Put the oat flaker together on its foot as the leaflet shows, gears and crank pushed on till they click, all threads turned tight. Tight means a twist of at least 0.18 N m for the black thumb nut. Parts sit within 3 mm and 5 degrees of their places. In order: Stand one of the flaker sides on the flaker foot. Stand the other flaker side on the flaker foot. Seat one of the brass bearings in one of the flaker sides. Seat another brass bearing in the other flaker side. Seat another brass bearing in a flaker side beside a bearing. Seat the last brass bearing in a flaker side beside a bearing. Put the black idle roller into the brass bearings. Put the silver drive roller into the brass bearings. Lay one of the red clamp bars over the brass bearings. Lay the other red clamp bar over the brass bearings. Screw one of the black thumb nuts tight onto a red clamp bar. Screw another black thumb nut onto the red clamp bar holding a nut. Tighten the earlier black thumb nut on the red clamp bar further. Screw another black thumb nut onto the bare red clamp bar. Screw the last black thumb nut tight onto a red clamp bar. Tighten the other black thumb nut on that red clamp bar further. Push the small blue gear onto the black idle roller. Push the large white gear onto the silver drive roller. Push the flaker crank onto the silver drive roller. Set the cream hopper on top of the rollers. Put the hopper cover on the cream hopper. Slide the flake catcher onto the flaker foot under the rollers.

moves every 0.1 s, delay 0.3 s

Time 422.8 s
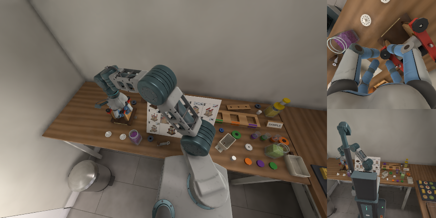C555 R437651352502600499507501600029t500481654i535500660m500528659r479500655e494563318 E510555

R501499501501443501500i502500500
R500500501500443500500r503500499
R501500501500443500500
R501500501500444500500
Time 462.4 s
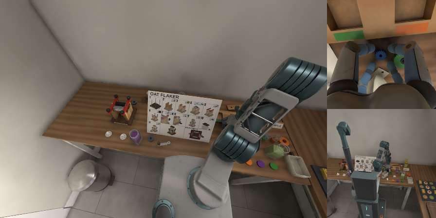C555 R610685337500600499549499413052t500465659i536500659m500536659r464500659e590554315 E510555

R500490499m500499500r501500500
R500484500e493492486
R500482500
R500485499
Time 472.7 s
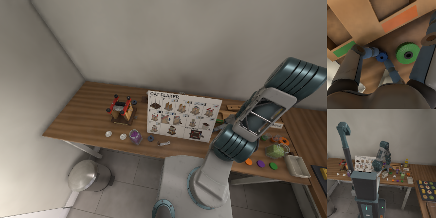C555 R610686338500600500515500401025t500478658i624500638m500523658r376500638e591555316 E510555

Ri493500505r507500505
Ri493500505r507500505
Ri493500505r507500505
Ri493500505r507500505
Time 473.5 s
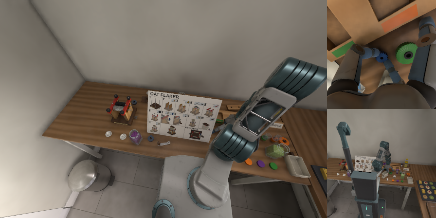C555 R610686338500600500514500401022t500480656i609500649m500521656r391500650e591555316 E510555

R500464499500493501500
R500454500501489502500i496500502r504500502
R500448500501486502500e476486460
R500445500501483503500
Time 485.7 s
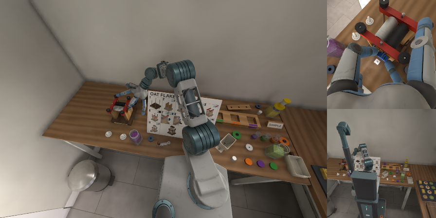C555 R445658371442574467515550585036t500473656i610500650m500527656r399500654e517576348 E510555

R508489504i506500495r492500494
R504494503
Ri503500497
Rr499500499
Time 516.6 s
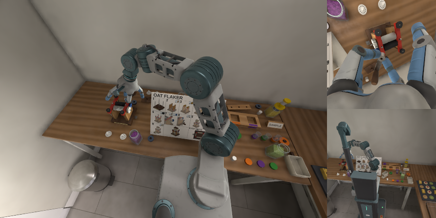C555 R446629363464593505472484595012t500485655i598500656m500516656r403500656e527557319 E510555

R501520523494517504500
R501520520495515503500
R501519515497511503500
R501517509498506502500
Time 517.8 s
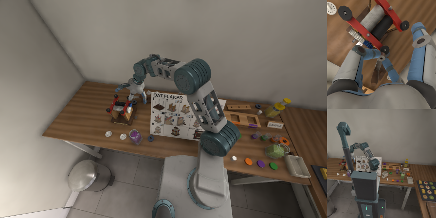C555 R446648381457590507517500599012t500484655i598500656m500515655r403500656e524565331 E510555

R501506499
hold
hold
hold
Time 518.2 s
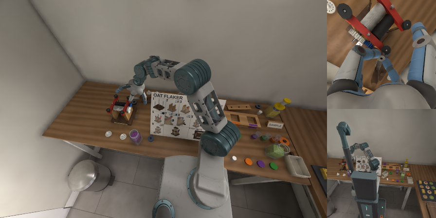C555 R446649380457590508517499599012t500484655i598500656m500515655r403500656e524565331 E510555

R500501500t500517491i499500501m500471480r501500500
Rt500512495m500478487
R500503500t500508497m500483491
R499505500t500507498m500487493
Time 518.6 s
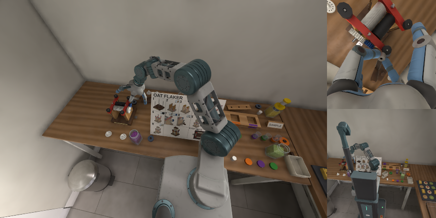C555 R446650380457590508517499599012t500484655i598500656m500515655r403500656e524566331 E510555

R497505500t500506498m500489495
R497504501t500505498m500492496r499500500
R497502501t500504498i500500499m500493497
Rt500503498m500494497
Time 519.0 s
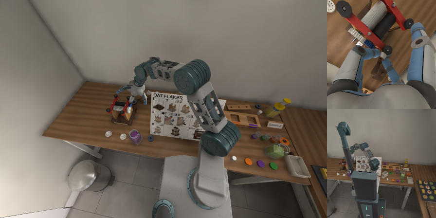C555 R446651380457590508517499599013t500483657i597500657m500515655r404500656e524566331 E510555

Ri502500499r499500500
Rt500503499i503500499m500495498r497500499
Ri504500498m500496498r496500498
Ri504500498r496500498
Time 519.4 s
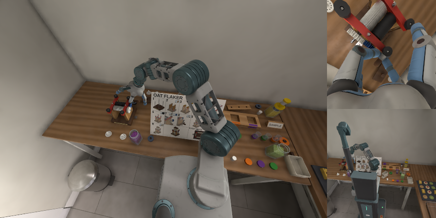C555 R446652380457590508517499599014t500482657i596500656m500515656r403500656e523567331 E510555

Rt500506497i506500497m500492496r495500497
R502500497498500501500t500514493i506500497m500480489r494500497
R505501494495500501500t500522486i503500498m500469478r497500498
R511504489491501501500t500524485i498500501m500465474r502500501
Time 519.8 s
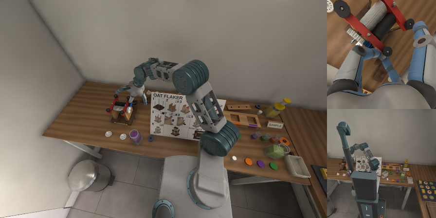C555 R446652380457590508517499599015t500482657i601500654m500516656r399500654e523567331 E510555

R515506485488500501500i495500503r505500503
R514507483486500502500i495500503m500465473r505500503
R511507481485500502500i495500502r504500502
R506508481483500502500r503500501
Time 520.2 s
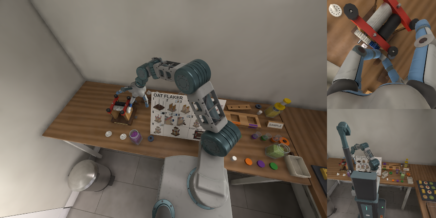C555 R449653377456590500517509598012t500484656i604500653m500515656r396500653e524567332 E510555

R502508481482500503500
R499509482482499503500
R498508483484499502500
R498506487488500502500
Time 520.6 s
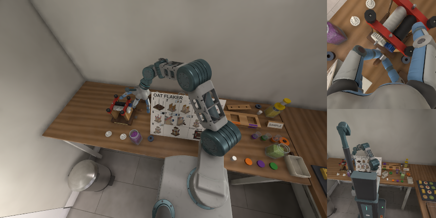C555 R452656368453586480517531594012t500484656i598500655m500515656r401500655e527569338 E510555

R498503491492500501500
R500502496496500501500
hold
R501500500499500500500
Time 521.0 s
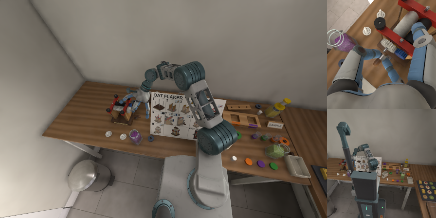C555 R451659361451579463515550585012t500484656i598500655m500515656r402500655e525576344 E510555

hold
hold
R497500500500499500500
R495500500
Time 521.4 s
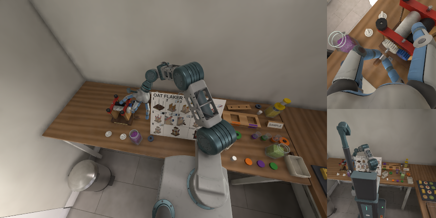C555 R451659361450577460515552584012t500484656i598500655m500515656r402500655e524577346 E510555

R495500500
R496500500
R498499501
R497500501
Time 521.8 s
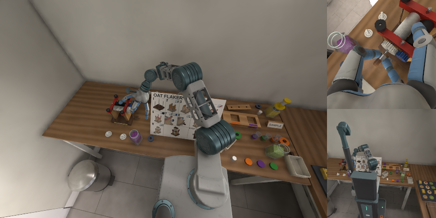C555 R450660361451577460514553584012t500484656i598500655m500515656r402500655e523578346 E510555

R497500500
R497500500
hold
hold
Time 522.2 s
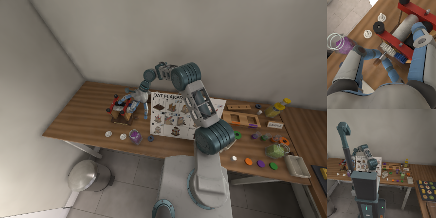C555 R449659361451577460514553584012t500484656i598500655m500515656r402500655e522579347 E510555

hold
R497500500499499499500t500528481m500459464r501500500
R494500501499499498500t500529480i500500501m500457462
R491500502
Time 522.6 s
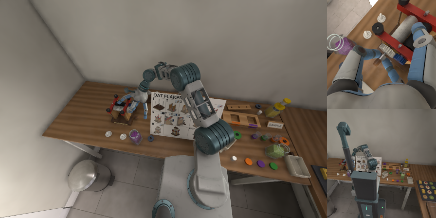C555 R448659361451577460514552584012t500484656i598500655m500515656r402500655e521579347 E510555

R491500501t500529479
R492501500i499500500e495507502
R493501500500500500500
hold
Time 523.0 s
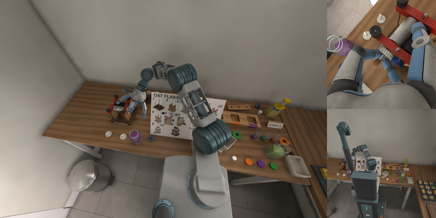C555 R446659362453578459514553584011t500484656i598500656m500515655r403500655e519580348 E510555

hold
R496501500
R498500500500500501500
R501500500
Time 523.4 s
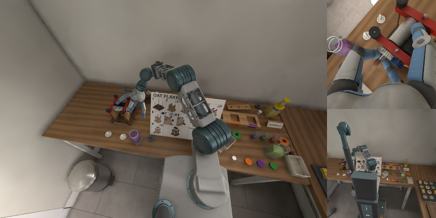C555 R445659362453578458514553584011t500485655i597500656m500515655r403500655e517582348 E510555

R503499499
R504499499
R504499499
hold
hold
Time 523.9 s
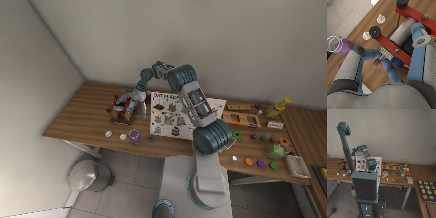C555 R446659361453578458514553584011t500485655i597500656m500515656r403500655e519581348 E510555

R502499500
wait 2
R499500500t500515492m500475484
R497500500t500501500m500501500
Rt500498500m500502500
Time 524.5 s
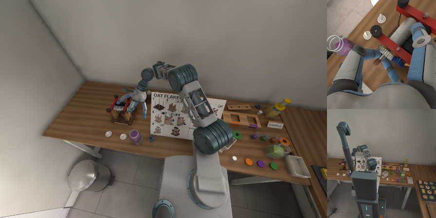C555 R447659361453578458514553584011t500485655i597500656m500515656r403500655e519581348 E510555

R499500500t500496500m500504500
R504499500t500490500i508500496m500510500r492500496
R509496501t500487501i517500490m500513501r487500493
R512489505t500491501i518500489m500510501r481500489
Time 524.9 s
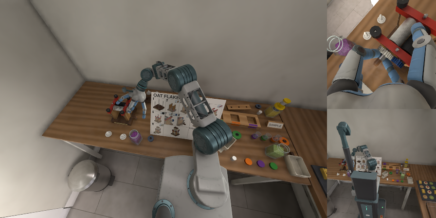C555 R446659361453578458514553584016t500482656i597500656m500517656r403500655e519581348 E510555

R511485508i517500488m500505501
R510485508t500500501i512500491r486500490
R508487506i509500493r491500493
R505492504i504500497r493500494
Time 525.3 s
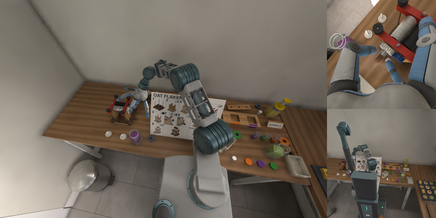C555 R449656363453578459514553584039t500470657i612500647m500529657r388500648e521580348 E510555

Ri503500498
hold
hold
Rt500499500
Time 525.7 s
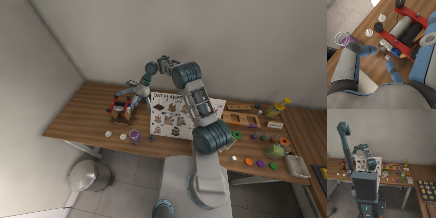C555 R452652365453578459514553584040t500471658i623500639m500530657r377500639e523579349 E510555

Rt500491503i496500504m500509504r504500504
Rt500470506i486500511m500530507r513500511
Rt500454503i476500516m500550503r524500516
Rt500448497i474500516m500554497r526500516
Rt500464494i481500510m500539494r519500510
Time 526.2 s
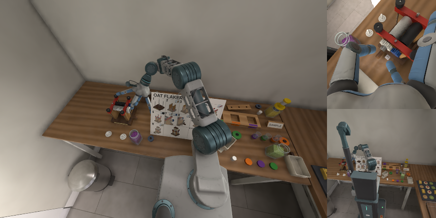C555 R452652365453578458514553584050t500465660i622500640m500534659r378500640e523579349 E510555

hold
hold
hold
R500495500t500505500i494500500m500495499r507500500
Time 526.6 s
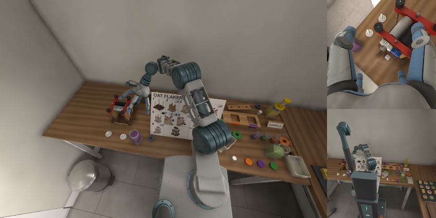C555 R452652365453578458514553584160t500409659i596500657m500589659r404500657e523579349 E510555

R500488500t500512500i488500500m500488499r513500500
R500476500503500499500t500511500i489500500
R500465499506500499500t500511500i489500500m500489500r511500500
R500454498508500500500t500511500i489500500m500488500r511500500
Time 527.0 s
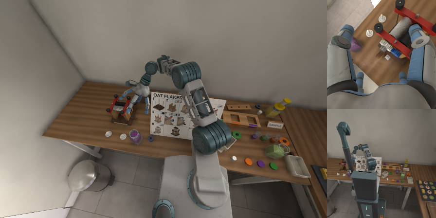C555 R452650365453578458514553584160t500410658i591500658m500590658r409500658e522579349 E510555

R501447499510499500500t500511500i489500500m500488500r512500500
R501445499512499499500t500510500i490500500m500489500r511500500
R502448497512499498500t500510500i489500500m500489500r511500500e502480480
R512457494510499498500t500504500i490500500m500495500r504500500e510482481
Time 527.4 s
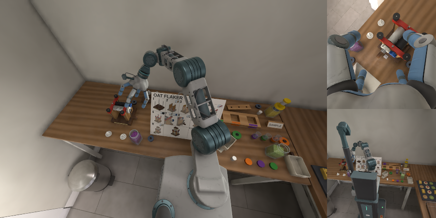C555 R452634365453582466514545588131t500426658i576500658m500576658r424500658e524571344 E510555

R523469491508499498500t500504500i496500500m500495500r504500500e521481478
R537482487506499498500t500503500i497500500m500497500r504500500
R546493483504499498500t500507499i490500499m500487499r513500499
R551499481503499497500t500501500i498500500m500498500r503500500
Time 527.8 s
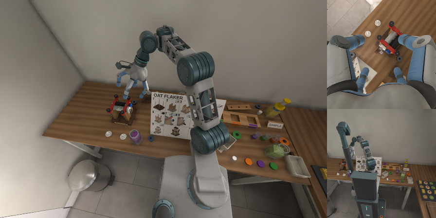C555 R456614364456587480514529595111t500435658i564500658m500565658r434500658e526561335 E510555

R552500480503499497500t500510499i485500499m500485499r515500499
R552500480503499497500t500498500i503500500m500504500r496500500
R553500481503500497500m500505500
R553500481503500497500i508500500
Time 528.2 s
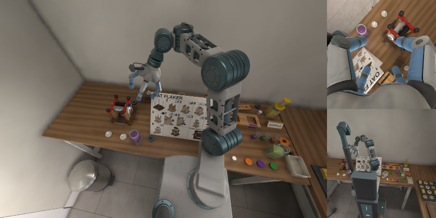C555 R475612357459590485514522596099t500440658i559500658m500558657r442500657e543552322 E510555

R552500481502499497500
R552499481502499496500
R552500481503499496500
R552500481503500497500
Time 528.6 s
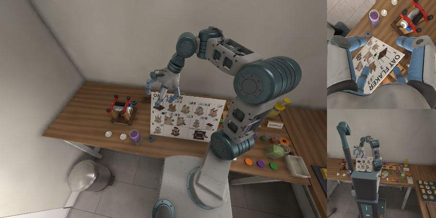C555 R498612349462592490514517597103t500439657i561500658m500561657r439500657e560547305 E510555

R552500481502500497500
R552500481502499496500
R551500481503499496500
R552499481503500497500e515501467
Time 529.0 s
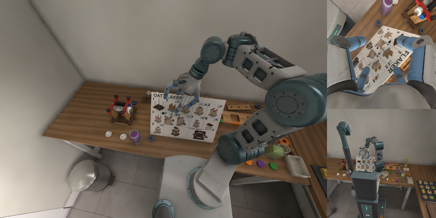C555 R520612341466594494514512598104t500438657i562500658m500562657r438500657e572545289 E510555

R552499481502500497500e513501470
R552500482502499497500
R551501482502499496500
R549505482502500496500
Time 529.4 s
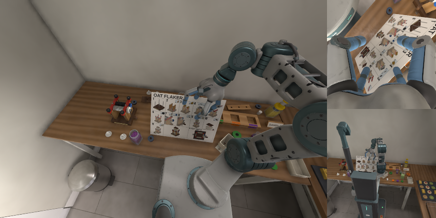C555 R542611333470595498514507599104t500438657i562500658m500562657r438500657e579545274 E510555

R547512483502500496500
R540523486500499496500
R534534489498499496500
R530542491497499495500
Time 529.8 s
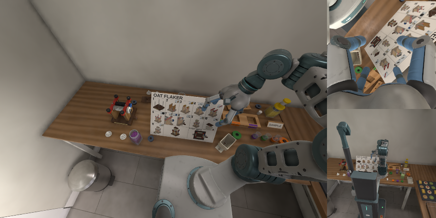C555 R564613325474597501514502599104t500438657i562500658m500562657r438500657e581546261 E510555

R529545491497499495500
R529546490497500494500
R529546490497500494500e514496509
R529546490497499494500e521495515
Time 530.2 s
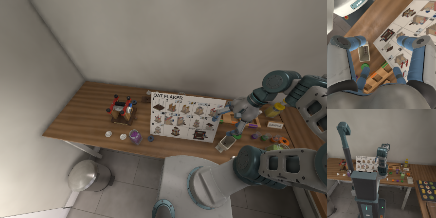C555 R578628320478598498512504599104t500438657i562500658m500562657r438500657e579547255 E510555

R528546491498499494500e522497521
R523545493498499495500e519501524
R518542495498500496500e517505525
R511532497e512506519
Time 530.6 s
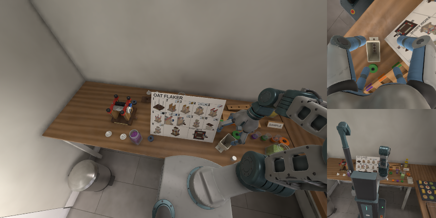C555 R591648315484599493511508599104t500438657i562500658m500562657r438500657e584545260 E510555

R504520499e507505511
R501509501
R500503501
hold
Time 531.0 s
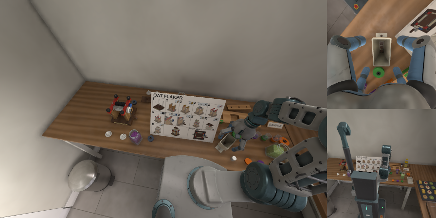C555 R597663313488599491511510599104t500438657i562500658m500562657r438500657e591547270 E510555

hold
R500504500
R500509500
R500514500
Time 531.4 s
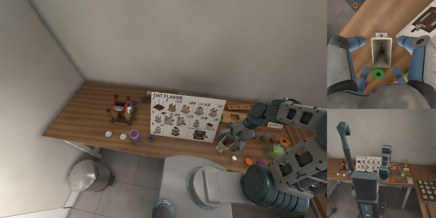C555 R598665313488599491511510599104t500438657i562500658m500562657r438500657e592548271 E510555

R499517500
R499515500
R500511500
hold
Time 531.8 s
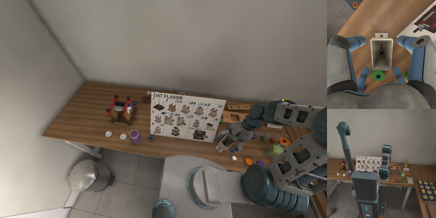C555 R598669313488599491511510599104t500438657i562500658m500562657r438500657e593549274 E510555

R500501500
hold
hold
Rt500512500i488500500m500488500r512500500
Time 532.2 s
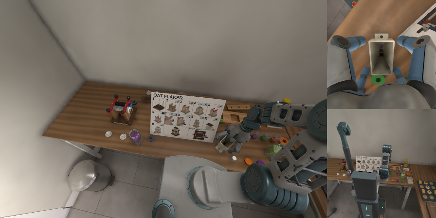C555 R597673313488599491511510599104t500438657i562500658m500562657r438500657e594550278 E510555

hold
Rt500511500i488500500m500488500r512500500
Rt500503500i495500500m500495500r505500500
Rt500507498i489500498m500489498r511500498
Rt500512497i481500496m500480496r519500496
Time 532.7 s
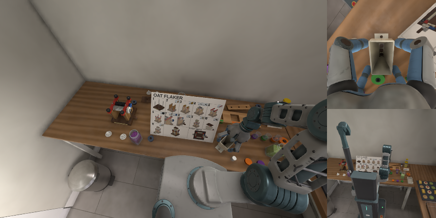C555 R597673313488599491511510599085t500448658i553500658m500553658r448500657e594550278 E510555

Rt500514497i478500495m500478495r521500495
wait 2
R500496500i480500495
R499491500m500480495
R493482499
R485474498500502499500e489493473
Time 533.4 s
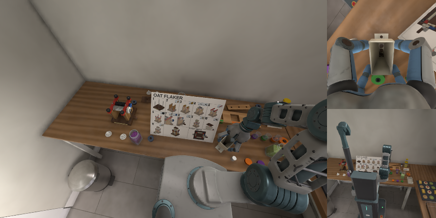C555 R597673313489599491511510599079t500451657i550500657m500550657r451500657e594550278 E510555

R475467497500504499500t500511498i481500496m500481496r518500496
R467463495500505500500
R462462495500506501500
R460462495500507500500
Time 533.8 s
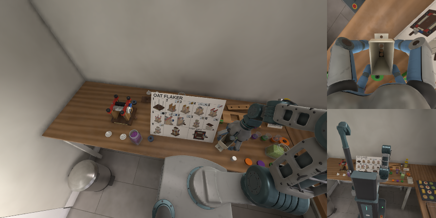C555 R593664312489599492514510599079t500451657i549500657m500549657r451500657e591548271 E510555

R459462494500507500500
R458462494500506501500
R458463495500506501500
R458465497499506501500
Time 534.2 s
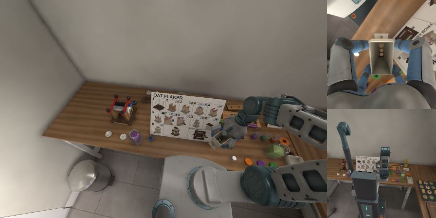C555 R577648310490599494523509597079t500451657i549500657m500549657r451500657e587545255 E510555

R455473502499506501500
R451483508500507501500
R448492513500507501500
R447497516499506501500
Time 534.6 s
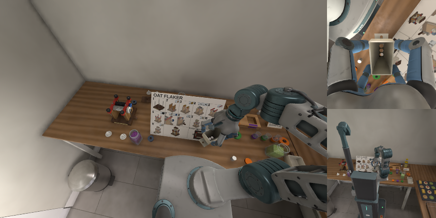C555 R559633308489599495532509595079t500451657i549500657m500549657r451500657e589546248 E510555

R446500518499506501500
R445501518500507501500
R446500517501507501500
R446500518501506501500
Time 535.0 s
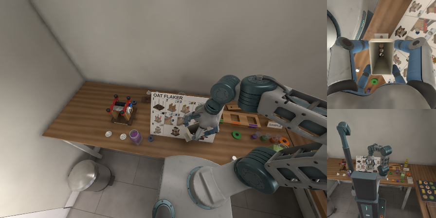C555 R538630314489599495541509591079t500451657i549500657m500549657r451500657e589546261 E510555

R446500518501506501500
R446500518500506500500
R446500518500507500500
R446500518501507501500e460510527
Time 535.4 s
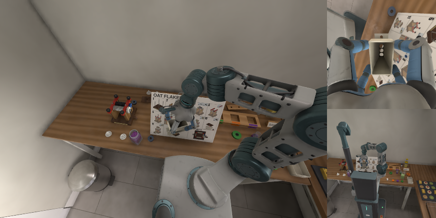C555 R515630321488599497549509587079t500451657i549500657m500549657r451500657e578545279 E510555

R447500517501506501500
R447500516501506501500
R446500518501506501500
R446500518501507501500
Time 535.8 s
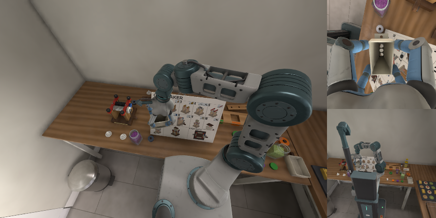C555 R492630329488599498558509581079t500451657i549500657m500549657r451500657e562548293 E510555

R448499518501507501500
R448500520501506501500
R451500525500506501500
R454500529500507501500
